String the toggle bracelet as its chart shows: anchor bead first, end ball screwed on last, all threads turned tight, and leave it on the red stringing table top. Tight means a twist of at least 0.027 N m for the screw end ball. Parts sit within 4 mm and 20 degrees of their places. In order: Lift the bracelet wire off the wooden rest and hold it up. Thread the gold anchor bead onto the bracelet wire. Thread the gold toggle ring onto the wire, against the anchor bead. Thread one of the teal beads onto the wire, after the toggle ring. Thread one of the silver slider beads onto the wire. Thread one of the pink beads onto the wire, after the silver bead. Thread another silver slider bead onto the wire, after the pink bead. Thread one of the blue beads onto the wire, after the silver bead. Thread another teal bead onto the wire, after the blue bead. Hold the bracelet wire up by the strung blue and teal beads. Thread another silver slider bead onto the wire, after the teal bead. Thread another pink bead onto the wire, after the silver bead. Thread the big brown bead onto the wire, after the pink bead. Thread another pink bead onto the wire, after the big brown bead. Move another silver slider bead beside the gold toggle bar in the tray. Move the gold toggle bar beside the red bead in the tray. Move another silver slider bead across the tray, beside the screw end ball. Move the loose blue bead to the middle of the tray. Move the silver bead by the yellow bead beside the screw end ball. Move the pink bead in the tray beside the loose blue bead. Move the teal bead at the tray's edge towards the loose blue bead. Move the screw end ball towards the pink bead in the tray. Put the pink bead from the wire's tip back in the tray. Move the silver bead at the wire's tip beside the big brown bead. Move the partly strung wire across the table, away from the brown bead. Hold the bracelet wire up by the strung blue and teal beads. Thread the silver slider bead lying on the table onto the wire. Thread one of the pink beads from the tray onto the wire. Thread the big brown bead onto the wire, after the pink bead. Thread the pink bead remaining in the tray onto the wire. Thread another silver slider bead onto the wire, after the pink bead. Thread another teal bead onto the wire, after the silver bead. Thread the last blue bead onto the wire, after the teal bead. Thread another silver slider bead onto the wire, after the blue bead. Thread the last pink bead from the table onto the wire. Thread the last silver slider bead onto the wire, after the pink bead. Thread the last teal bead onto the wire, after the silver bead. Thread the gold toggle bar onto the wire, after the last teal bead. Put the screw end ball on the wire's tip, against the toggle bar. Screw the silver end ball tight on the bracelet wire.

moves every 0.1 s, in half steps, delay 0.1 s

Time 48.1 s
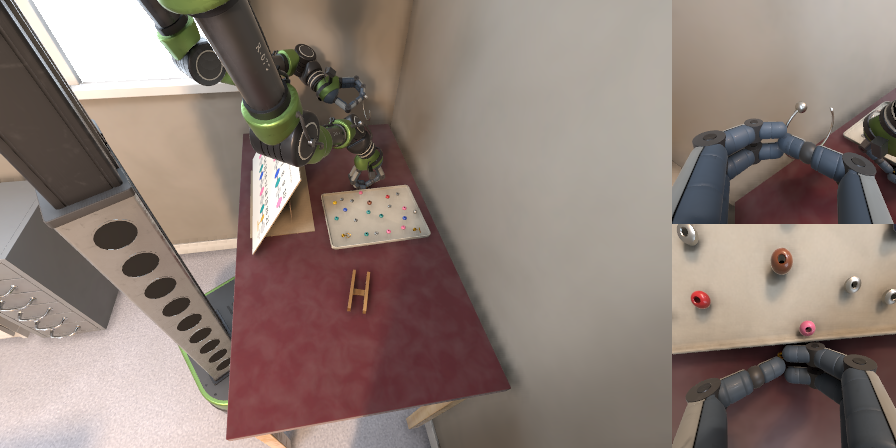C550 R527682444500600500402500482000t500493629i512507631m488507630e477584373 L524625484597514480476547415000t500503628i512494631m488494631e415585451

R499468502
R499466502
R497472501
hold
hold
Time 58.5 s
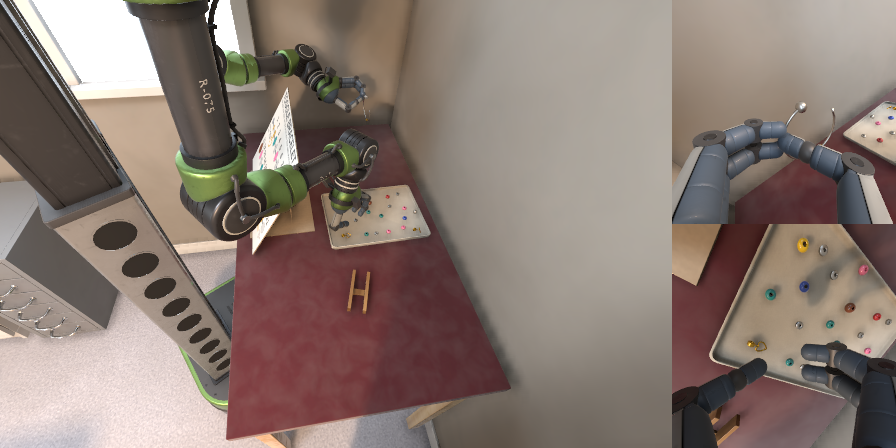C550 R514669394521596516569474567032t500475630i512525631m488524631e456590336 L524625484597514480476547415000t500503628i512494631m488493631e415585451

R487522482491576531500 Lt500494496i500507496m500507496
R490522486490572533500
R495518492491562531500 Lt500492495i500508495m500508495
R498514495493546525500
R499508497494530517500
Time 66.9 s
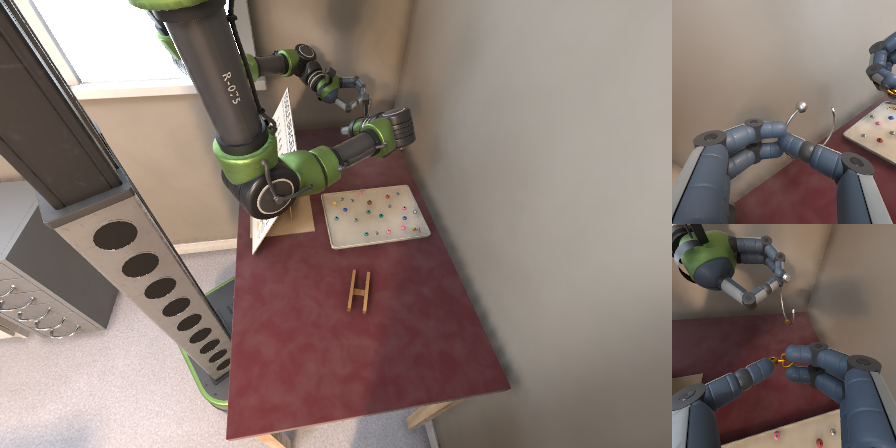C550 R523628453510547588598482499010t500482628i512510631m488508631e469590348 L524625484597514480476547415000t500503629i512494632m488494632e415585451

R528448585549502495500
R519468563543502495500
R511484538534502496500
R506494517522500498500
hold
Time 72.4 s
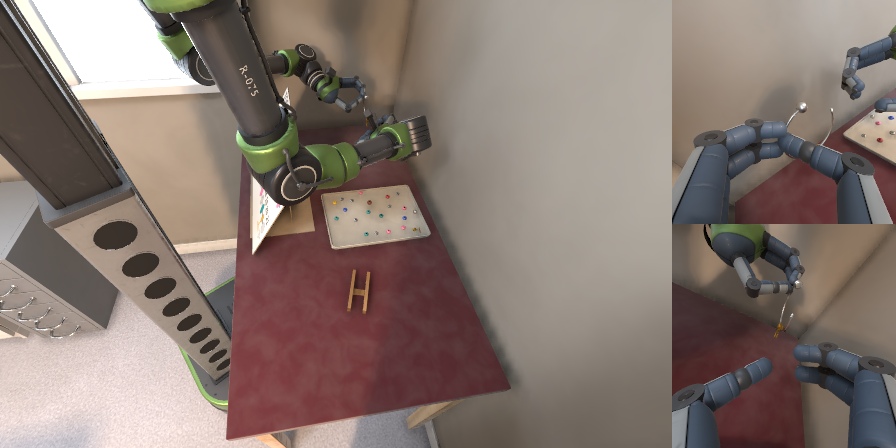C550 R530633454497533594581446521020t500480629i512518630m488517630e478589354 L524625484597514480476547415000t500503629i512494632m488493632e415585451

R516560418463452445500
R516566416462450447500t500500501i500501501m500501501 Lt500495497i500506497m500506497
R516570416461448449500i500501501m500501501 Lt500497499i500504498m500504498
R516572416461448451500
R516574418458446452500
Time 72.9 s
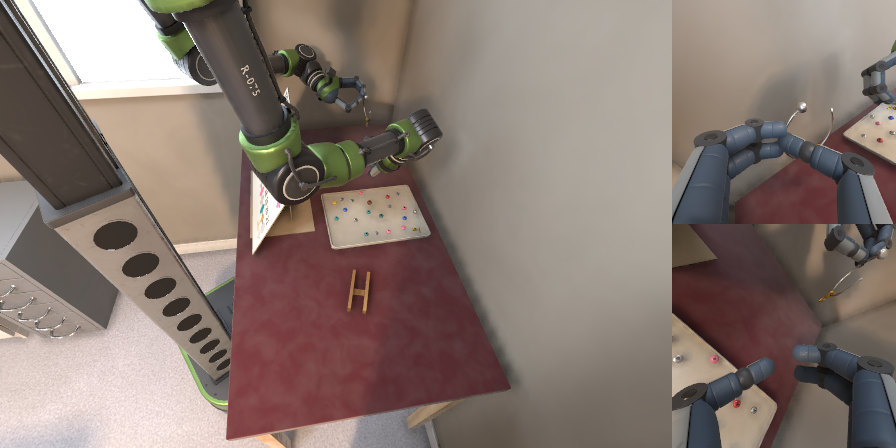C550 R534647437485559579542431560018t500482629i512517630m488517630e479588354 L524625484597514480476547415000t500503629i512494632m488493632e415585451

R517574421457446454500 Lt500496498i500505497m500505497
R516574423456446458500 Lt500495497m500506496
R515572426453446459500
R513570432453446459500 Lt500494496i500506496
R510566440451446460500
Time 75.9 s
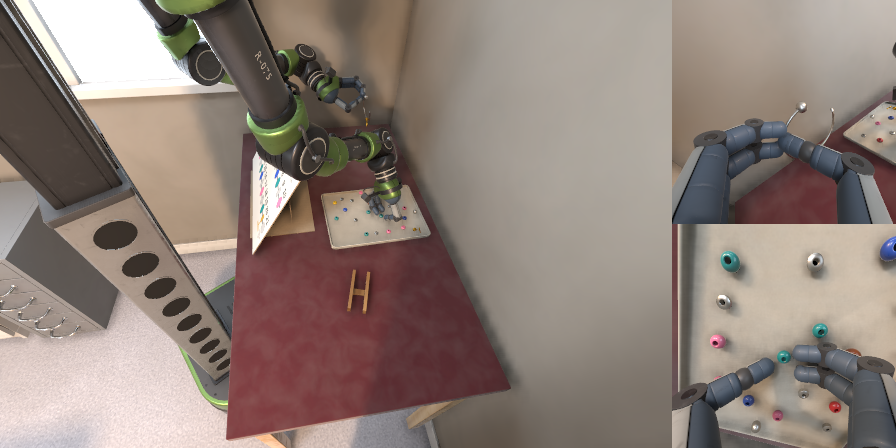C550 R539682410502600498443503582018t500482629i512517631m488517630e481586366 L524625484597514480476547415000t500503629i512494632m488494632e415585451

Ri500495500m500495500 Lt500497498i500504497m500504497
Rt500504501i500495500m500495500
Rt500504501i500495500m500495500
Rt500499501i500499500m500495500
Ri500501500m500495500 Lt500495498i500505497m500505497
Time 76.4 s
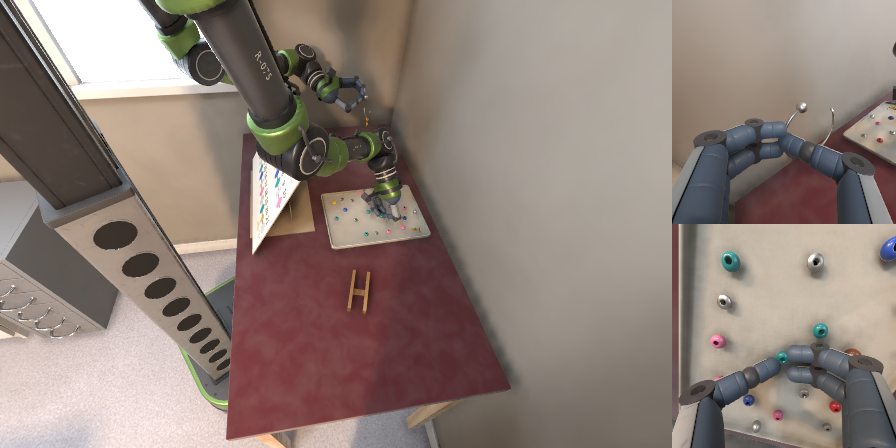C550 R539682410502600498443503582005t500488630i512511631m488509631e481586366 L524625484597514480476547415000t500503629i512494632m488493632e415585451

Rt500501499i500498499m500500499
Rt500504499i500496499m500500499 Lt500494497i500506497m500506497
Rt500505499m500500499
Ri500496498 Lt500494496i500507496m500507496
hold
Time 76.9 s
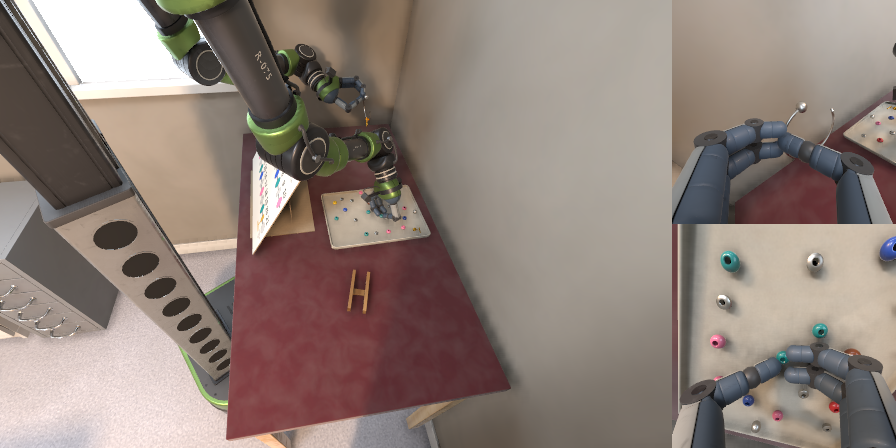C550 R539682410502600498443503582003t500489629i512511631m488507630e481586366 L524625484597514480476547415000t500503629i512494632m488493632e415585451

R498498499 Lt500493495i500508495m500508495
R498492499
R498484499
R499476497 Lt500495496i500506496m500506496
R499468497 Lt500497498i500504497m500504497
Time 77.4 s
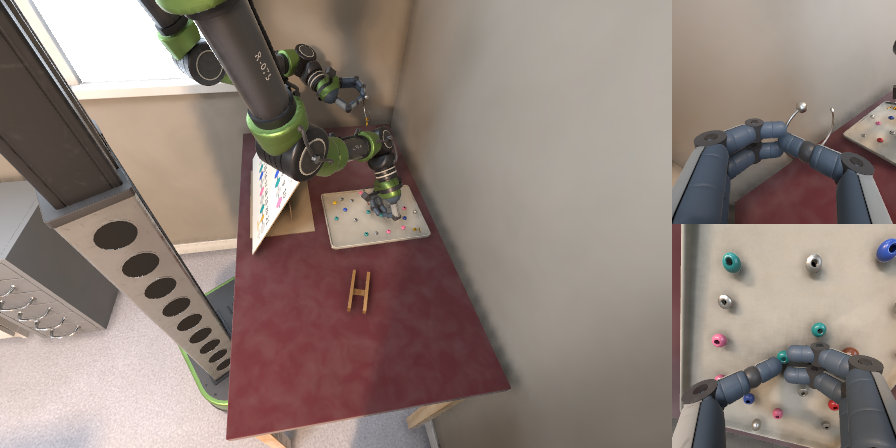C550 R539681410502600498443503582002t500490629i512511631m488506630e481586366 L524625484597514480476547415000t500503629i512494632m488493632e415585451

R499462497
R499464497
Lt500496498i500505497m500505497
Lt500495497m500506497
R498494499
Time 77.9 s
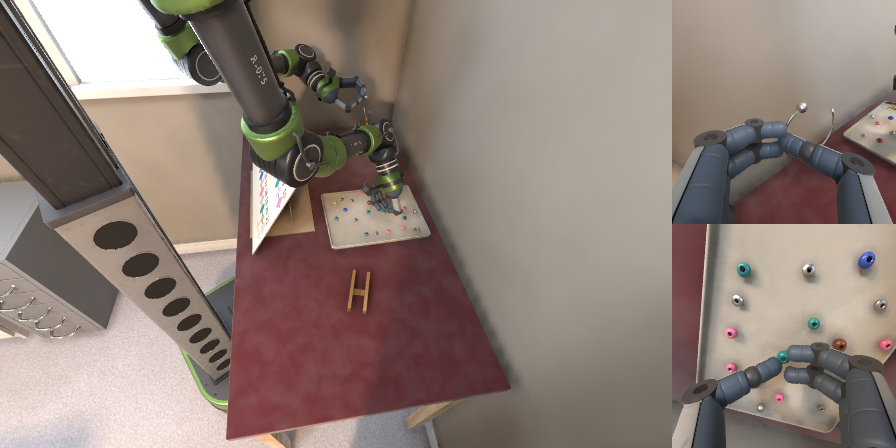C550 R539675410502600498443503582002t500490629i512511631m488506630e479587363 L524625484597514480476547415000t500503629i512494632m488493632e415585451

Lt500494496i500506496m500506496
R498498499
Lt500495498i500505497m500505497
Lt500497498i500504497m500504497
R500492500498496499500
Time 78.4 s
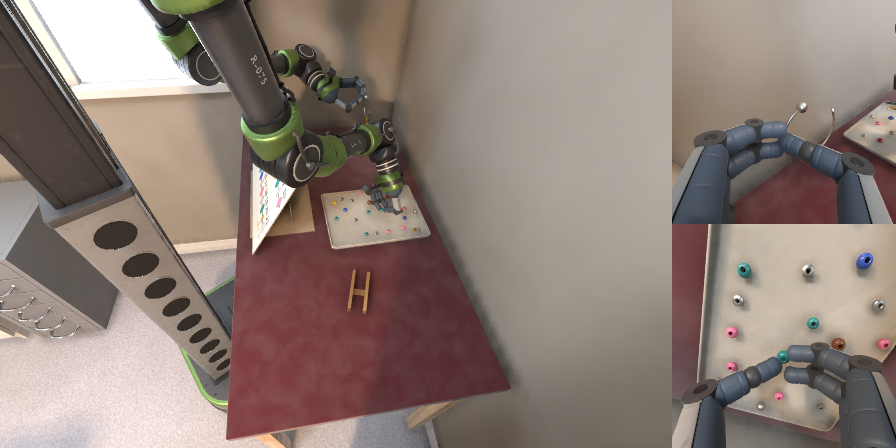C550 R539675410502600498443503582002t500490629i512511631m488506630e479587363 L524625484597514480476547415000t500503629i512494632m488493632e415585451

R499480504496488499500
R496462516494478498500 Lt500495498i500505497m500505497
R493442531492468499500
R491424552490460498500 Lt500494497m500506497
R489412570490456498500 Lt500494496i500506496m500507496
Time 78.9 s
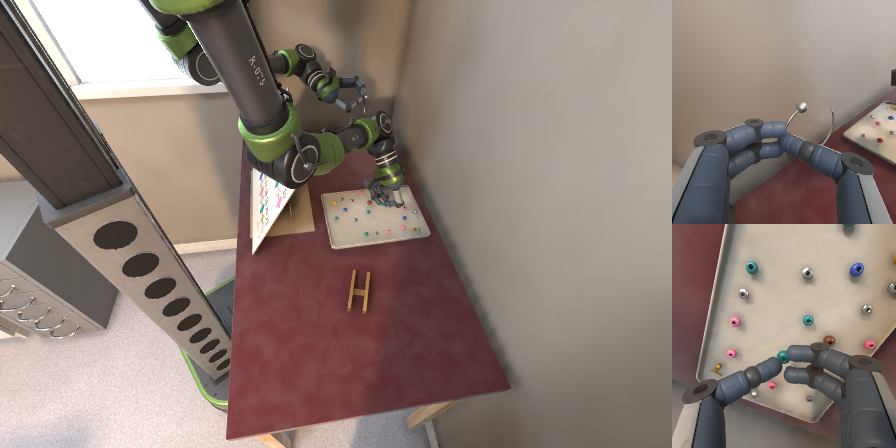C550 R539669413503600495434506575002t500490629i512511631m488506630e477587362 L524625484597514480476547415000t500503629i512494632m488493632e415585451

R486404582490454498500
R483402590490454498500 Lt500493495i500507495
R480400593490454498500 Lt500495496i500506496m500506496
R478398594489454500500 Lt500497498i500504497m500505497
R476398592489454500500
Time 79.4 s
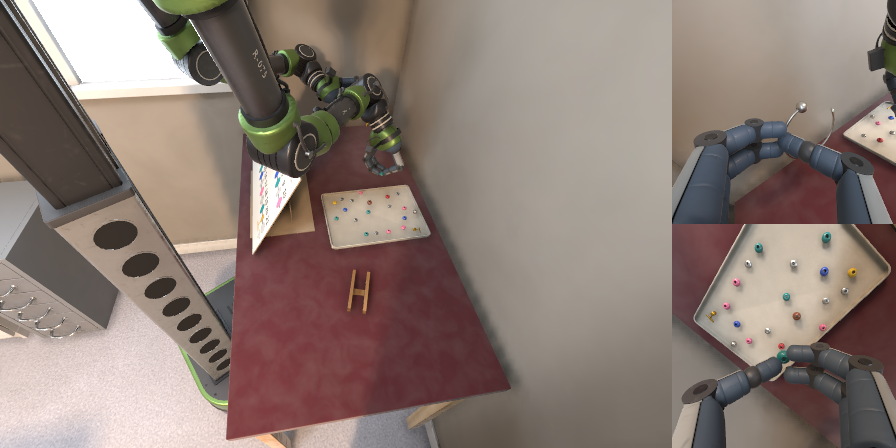C550 R536651429507599489415511552002t500490629i512511631m488506630e477586368 L524625484597514480476547415000t500503629i512494632m488493632e415585451

R477398590489454500500
R476402587489452500500
R474406586492452499500 Lt500495497i500505496
R471412589491452501500
R469420595491452501500 Lt500494496i500506496m500506496
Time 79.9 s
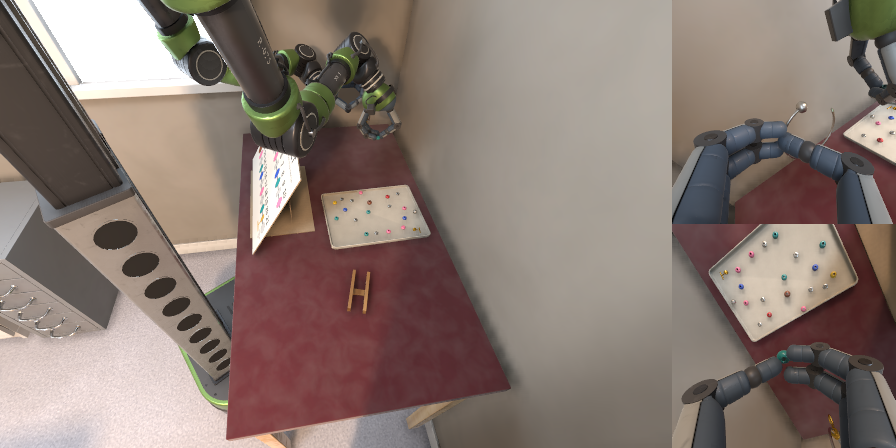C550 R533634444510598485404514525002t500490629i512511631m488506630e477583377 L524625484597514480476547415000t500503629i512494632m488493632e415585451

R465430604491452501500
R465444611494452500500
R468458601496456500500 Lt500497498i500504497m500504497
R478474577497464501500
R486488548497474501500
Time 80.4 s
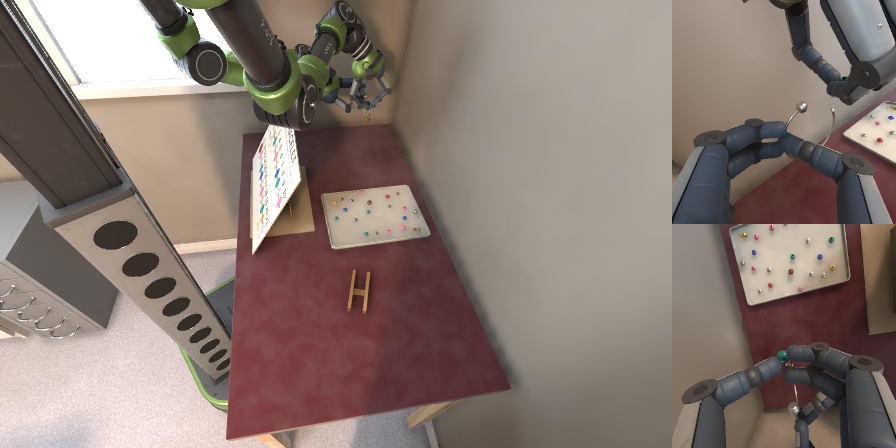C550 R526621466515597483401514491002t500490629i512511631m488506630e476577389 L524625484597514480476547415000t500503629i512494632m488493632e415585451

hold
Lt500496498i500505497m500505497
R497498501502498501500
Lt500494497i500506497m500506497
hold
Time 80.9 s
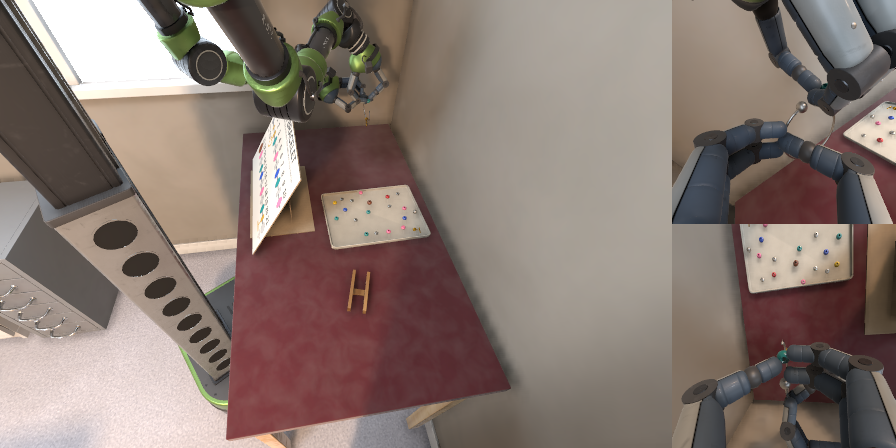C550 R525621470516597484402513483002t500490629i512511631m488506630e476575393 L524625484597514480476547415000t500503629i512494632m488493632e415585451

Lt500494496i500507496m500507496
hold
R502506494 Lt500493495i500508495m500508495
R507518492 Lt500494496i500506496m500507496
R510528491 Lt500496498i500504497m500505497
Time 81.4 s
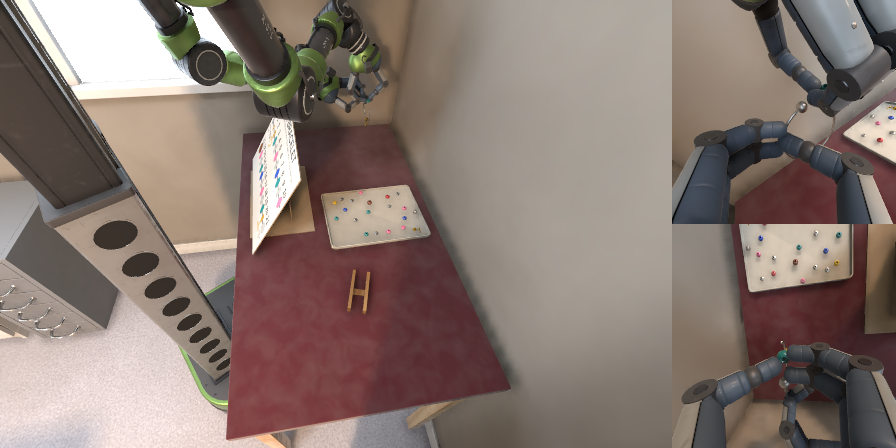C550 R525621471516597484402513483002t500490629i512511631m488506630e476575393 L524625484597514480476547415000t500503629i512494632m488493632e415585451

R510530491
R507526492
R505518493
R502512494
R500510496 Lt500495497i500506497
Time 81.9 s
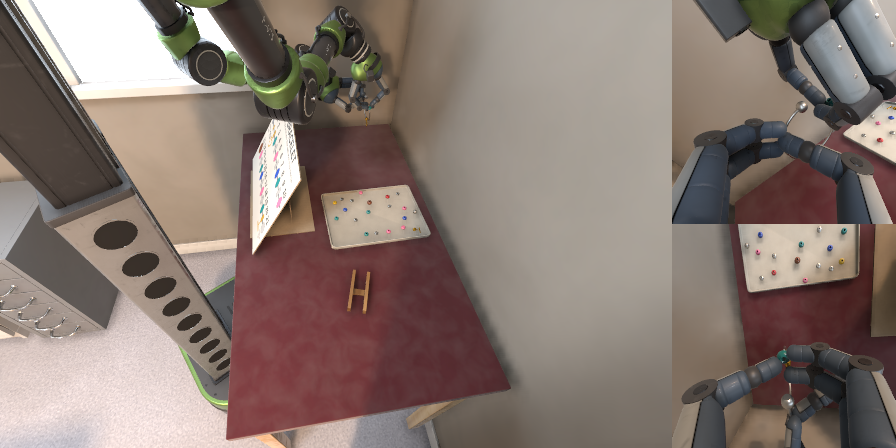C550 R527626470516597484402513483002t500490629i512511631m488506630e476575392 L524625484597514480476547415000t500503629i512494632m488493632e415585451

R500510496 Li500506496m500506496
R501510496 Lt500494496
R501508496
R502508494 Lt500493495i500507495m500507495
R501508496
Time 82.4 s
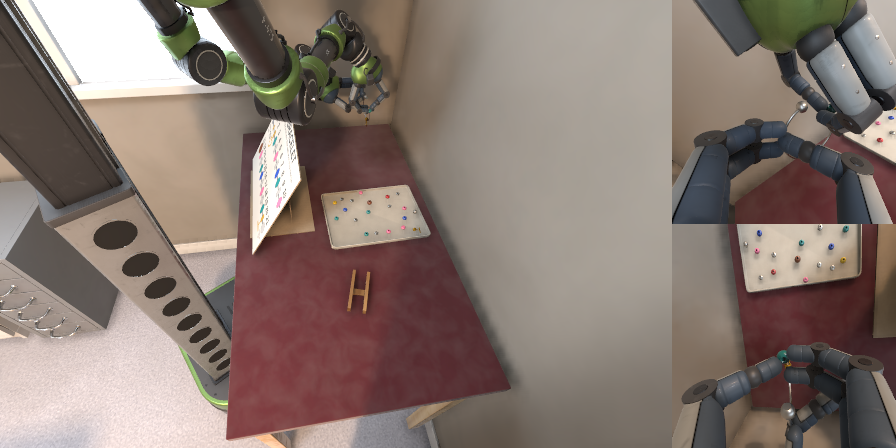C550 R527628469516597484402513483002t500490629i512511631m488506630e477575392 L524625484597514480476547415000t500503629i512494632m488493632e415585451

R502508494 Lt500496498i500505497m500505497
R500506496
R500504496
hold
hold
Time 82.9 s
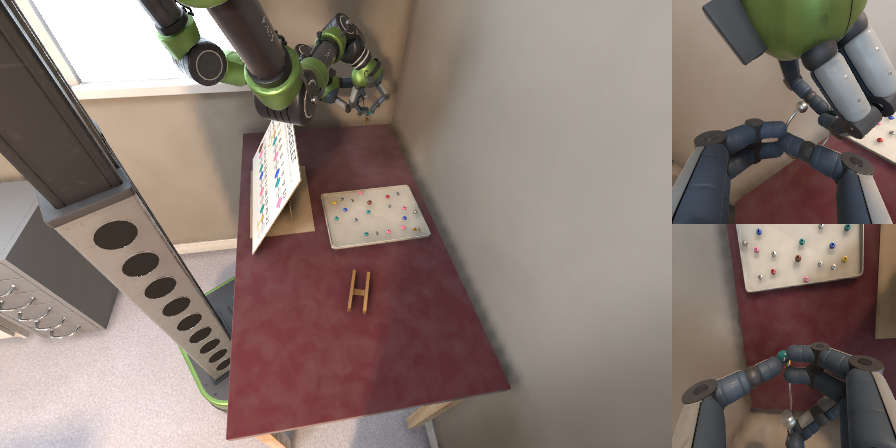C550 R527630469516597484402513483002t500490629i512511631m488506630e477575392 L524625484597514480476547415000t500503629i512494632m488493632e415585451

hold
Lt500495496i500506496m500506496
Rt500501499i500496498
Ri500499499 Lt500494496m500507496
Rt500499500i500501500m500501500
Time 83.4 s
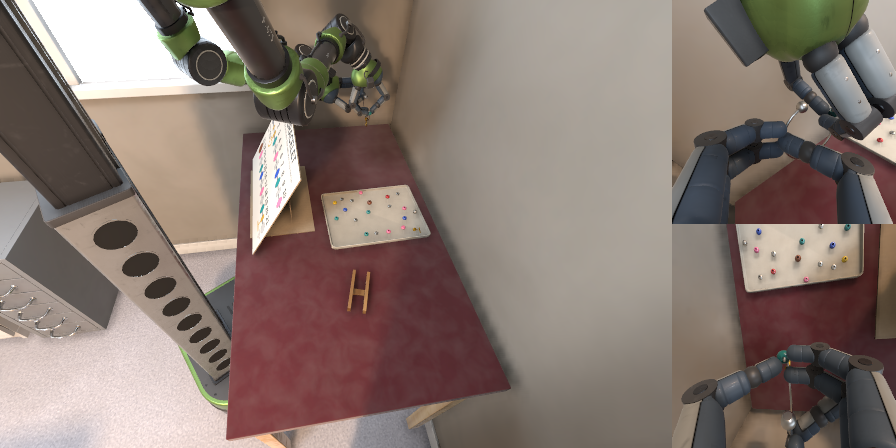C550 R527630469516597484402513483002t500489629i512511631m488506630e477575391 L524625484597514480476547415000t500503629i512494632m488494632e415585451

Rt500498500i500502500m500503500 Lt500496498i500505497m500505497
Rt500496500i500503500m500504500
Rt500494500i500506500m500508500
Rt500494500m500508501
Ri500503499m500507501
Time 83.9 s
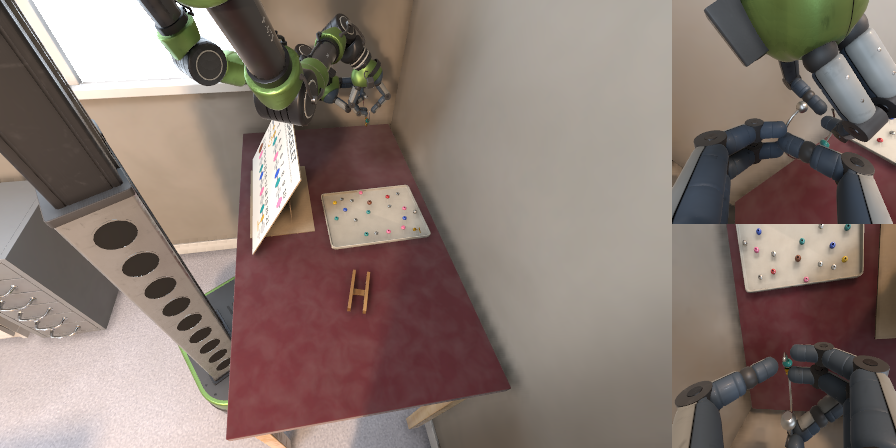C550 R527630469516597484402513483012t500485629i512516631m488512630e477575391 L524625484597514480476547415000t500503629i512494632m488494632e415585451

Lt500495497
hold
Lt500494496i500506496m500506496
R499496497
R498492499
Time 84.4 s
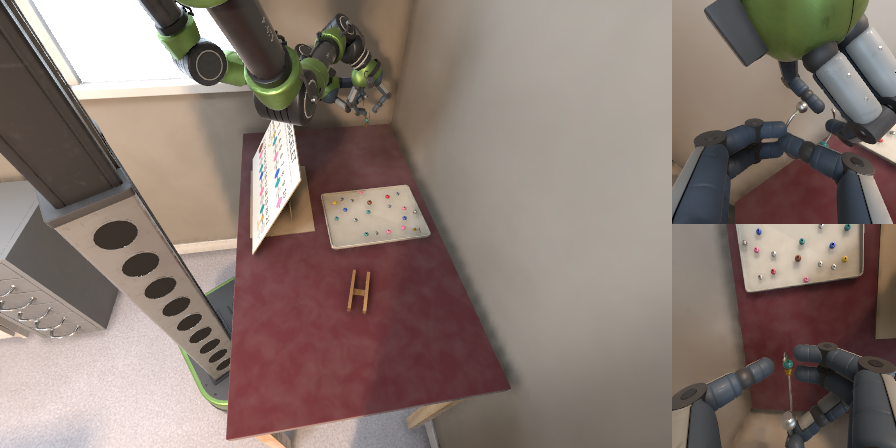C550 R527630469516597484402513483019t500482629i512517630m488517630e477575391 L524625484597514480476547415000t500503629i512494632m488494632e415585451

R498482499 Lt500495498i500505497m500505497
R495474496 Lt500497498i500504497m500504497
R496474471504508501500t500502499i500498499m500498499
R498482442509516504500t500501500i500500501m500500501
R503504407513522505500t500502499i500499499m500499499 Lt500495498i500505497m500505497
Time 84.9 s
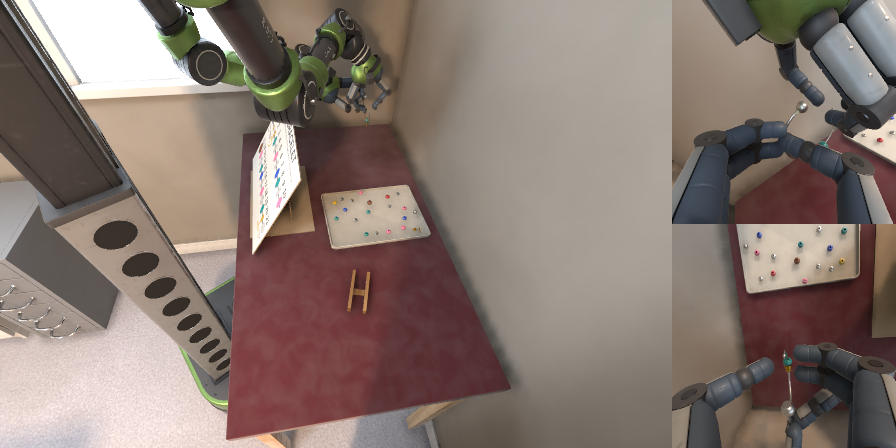C550 R527626468515598485402513484017t500482629i512517630m488517630e476576391 L524625484597514480476547415000t500503629i512494632m488494632e415585451

R508528388512524507500t500503498i500498499m500498499
R515560386512524507500t500500501i500499500m500499500 Lt500494497m500506497
R522584395511522506500t500499501m500500501 Lt500494496i500506496m500507496
R527604412511520506500
R533614423509518505500
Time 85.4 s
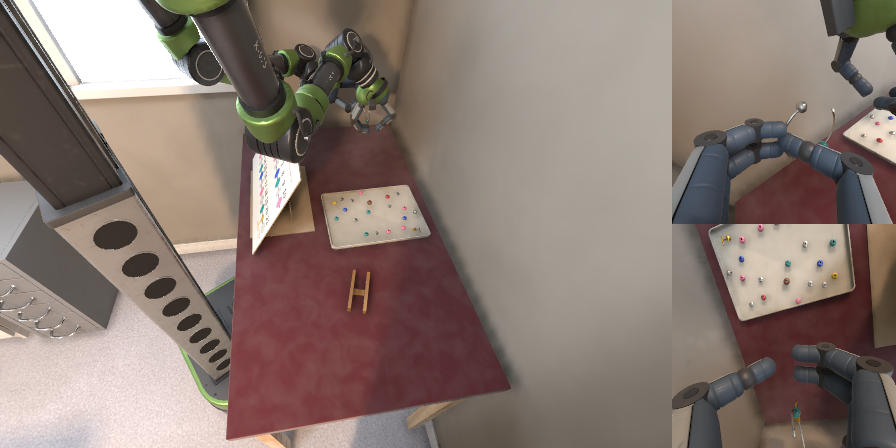C550 R529635449510599491400510500016t500483629i512516630m488516631e475584375 L524625484597514480476547415000t500503629i512494632m488493632e415585451

R539618431509516505500 Lt500497498i500504497m500505497
R544618435509516505500
R547616432507516505500
R550614429507514505500
R552608423507514505500 Lt500495498i500505497
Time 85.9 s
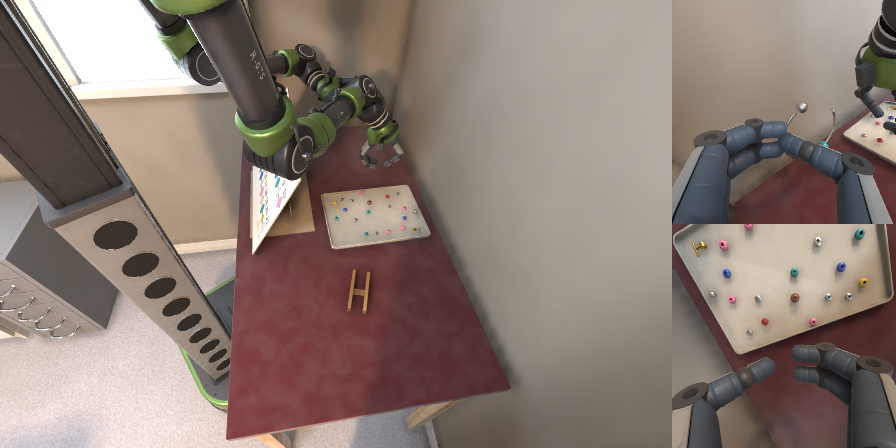C550 R537657436505600495401505511016t500483629i512516630m488516631e475587366 L524625484597514480476547415000t500503629i512494632m488494632e415585451

R552602419507514505500
R544584427507514505500 Lt500494496i500506496m500506496
R533564442507514505500
R518538462
Lt500495497
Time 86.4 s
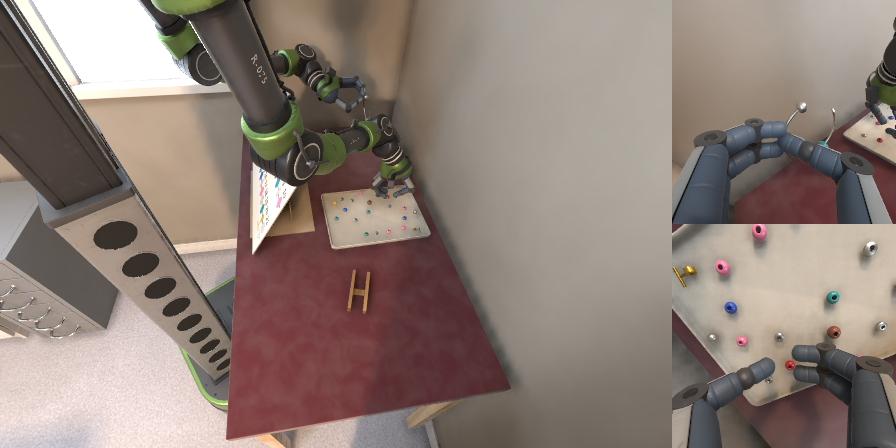C550 R546675423501600499402501521016t500483629i512516630m488516631e478587364 L524625484597514480476547415000t500503629i512494632m488493632e415585451

Lt500497498i500504497m500505497
hold
hold
R498510499499500497500
R498520499498500495500 Lt500495497i500505496
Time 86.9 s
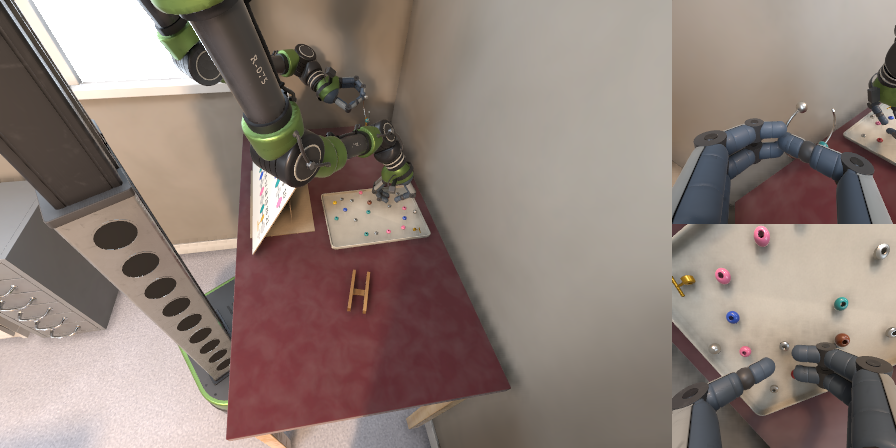C550 R546676421500600500402500522016t500483629i512516630m488516631e479587363 L524625484597514480476547415000t500503629i512494632m488493632e415585451

R498528499 Li500506496m500506496
R498528499500500496500
R498524499 Lt500494496m500507496
R498518499 Lt500496498i500505497m500505497
hold
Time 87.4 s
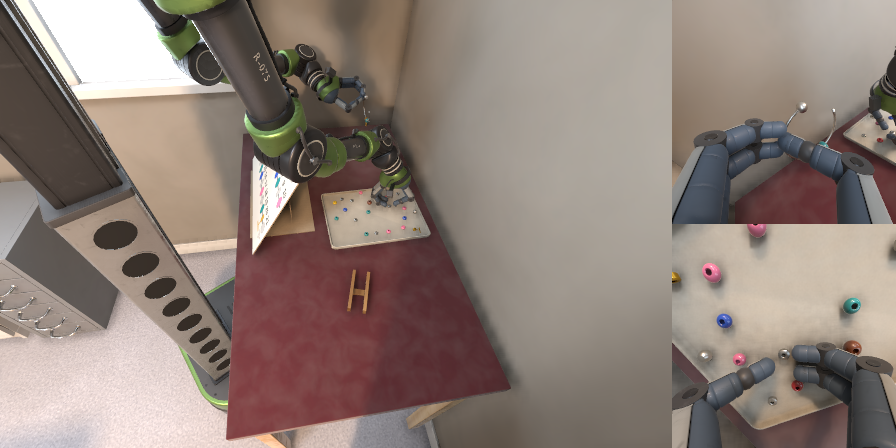C550 R546681422503600499403503522016t500483629i512516630m488516631e480586365 L524625484597514480476547415000t500503629i512494632m488494632e415585451

hold
hold
Rt500504500i500496500m500496500
Ri500495500m500495500 Lt500495497
Rt500504500i500495500m500495500 Li500506496m500506496
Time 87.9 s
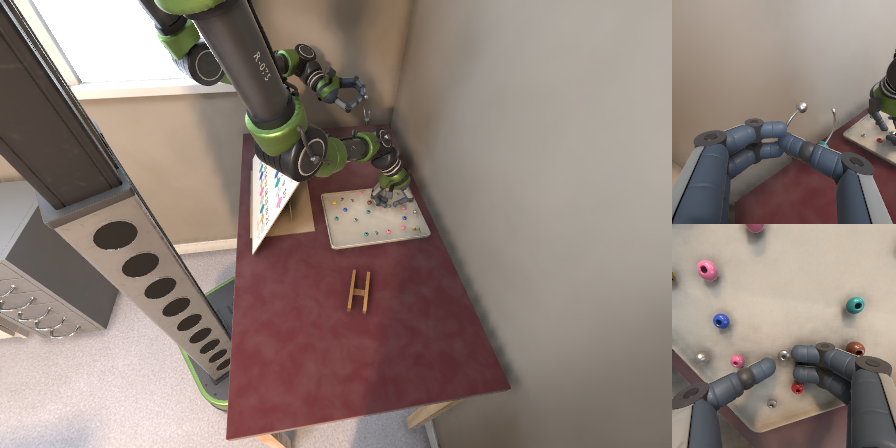C550 R546682422503600499403503522013t500484629i512514631m488514631e480586366 L524625484597514480476547415000t500503629i512494632m488493632e415585451

Rt500504501i500495500m500495500 Lt500494496m500507496
Rt500504501i500495500m500495500
Rt500504501i500495500m500495500
Rt500500501i500499500m500495500 Lt500497498i500504497m500505497
Rt500501499i500499499m500500499
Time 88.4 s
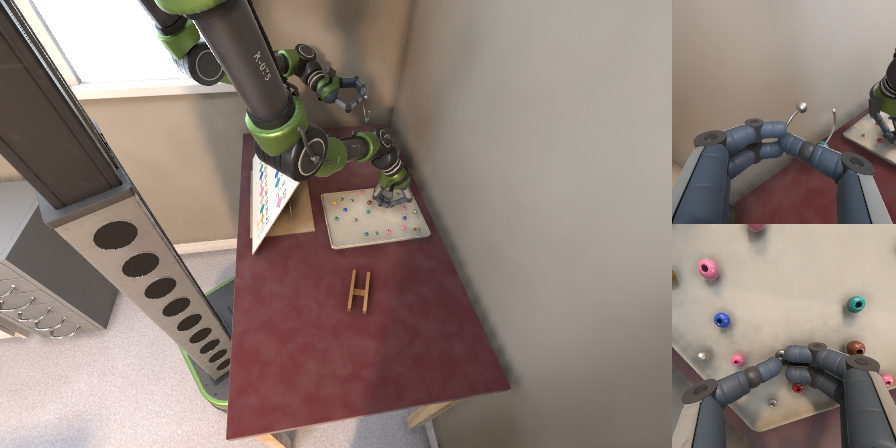C550 R546682422503600499403503522001t500490630i512509631m488507631e480586366 L524625484597514480476547415000t500503629i512494632m488494632e415585451

Rt500502498i500497498m500500499
hold
Rt500503498m500499499 Lt500495498i500505497
Rt500503499
R499500497 Lt500494496i500506496m500506496
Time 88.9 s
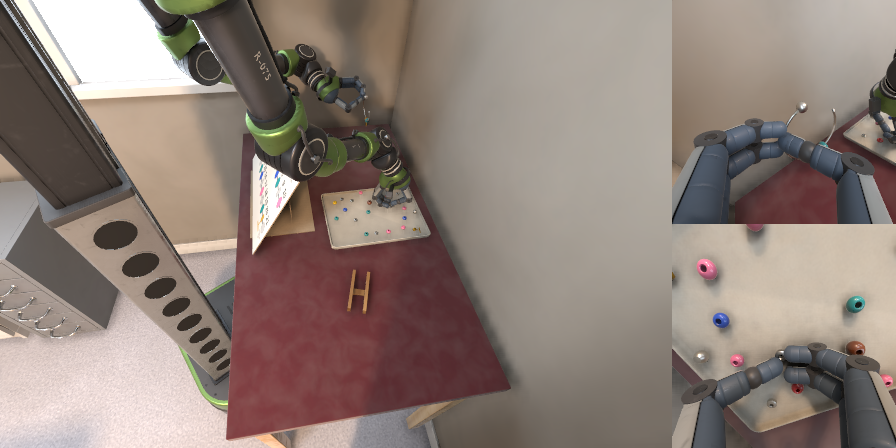C550 R546682422503600499403503522000t500490628i512509631m488506629e480586366 L524625484597514480476547415000t500503629i512494632m488494632e415585451

R499494497
R499488497
R499480497 Lt500497498i500505497m500505497
R499472497t500501500m500501501
R499464497
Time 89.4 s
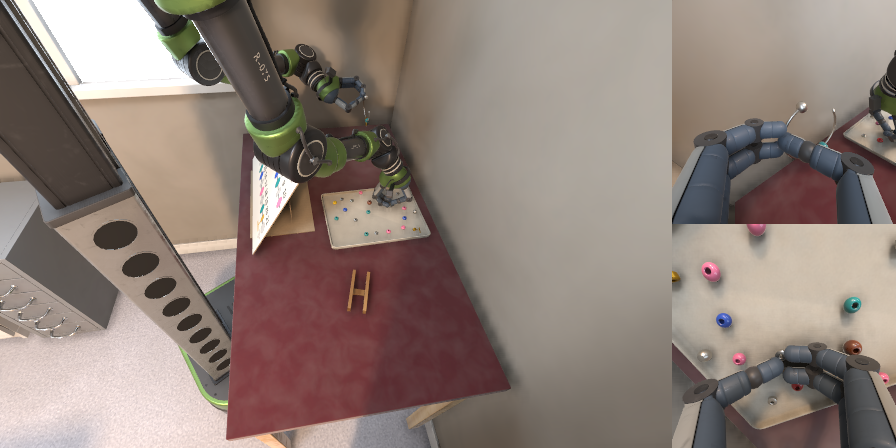C550 R546681422503600499403503522000t500491628i512509631m488506629e480586365 L524625484597514480476547415000t500503629i512494632m488494632e415585451

R500460500
R500468500i500498499 Lt500495498
hold
Lt500494496i500506496m500506496
hold
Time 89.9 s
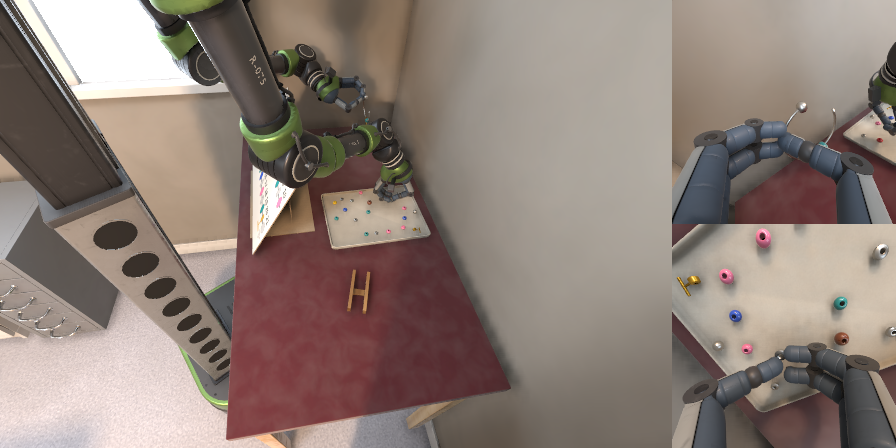C550 R546675422503600499403503522000t500490629i512509631m488506630e478587363 L524625484597514480476547415000t500503629i512494632m488493632e415585451

hold
Lt500496497i500505496
Lt500497498i500504497m500505497
R499506497
R499518497
